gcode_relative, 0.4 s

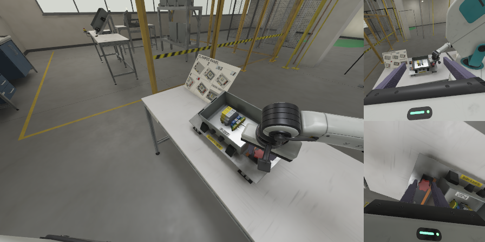R 441 -240 142, 30 -31 -90, 54 83 -11, 47. L 206 223 583, 58 -76 -29, -79 -62 3, 128. Base. Camera 152 13 546, 72 11 -68, 15 -99 0

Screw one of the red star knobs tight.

T1 G91 G1 X0.1 Y-0.2 Z0.2 A-8.0 B17.9 C40.9 S46.6
